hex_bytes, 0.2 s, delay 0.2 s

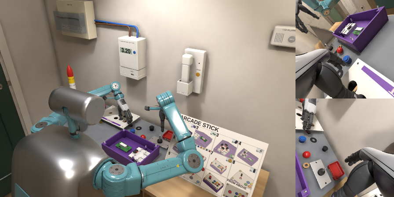R 80 640 940, 0 100 -1, 19 1 98, 96, tips 15 -12 123, 21 106 124, 4 106 125. L -162 772 1188, 2 100 -3, -66 4 75, 81, tips 15 0 125, 21 -97 126, 4 -95 125. Base. Camera 842, 0 46 89, 100 1 0

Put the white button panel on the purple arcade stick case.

8008008008008008000008008008008008008008008008008008008008008008002568008008008008008008007F0800800800800
